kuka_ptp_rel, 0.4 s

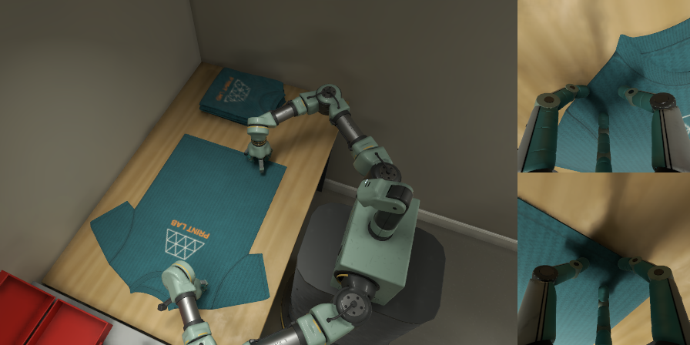R joints 98 50 -105 97 -115 97 17, 511 -298 20, 0 0 -100, -100 1 0, 50, tips 0 -33 147, 28 16 146, -28 16 146. L joints 91 50 -94 95 -122 104 12, 522 303 20, 0 0 -100, 100 0 0, 50, tips 0 33 146, 29 -16 147, -29 -16 147. Torso joints 266. Base. Camera 166 503 1297, 22 -50 -84, -93 -37 -3

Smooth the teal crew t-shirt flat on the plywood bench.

R: PTP_REL {A1 -0.70, A2 -0.03, A3 -0.01, A4 -0.19, A5 -0.19, A6 -0.63, A7 0.19}
R: GRIP(50.1)
L: PTP_REL {A1 -0.76, A2 -0.07, A3 0.00, A4 -0.22, A5 -0.17, A6 -0.71, A7 0.21}
L: GRIP(50.1)
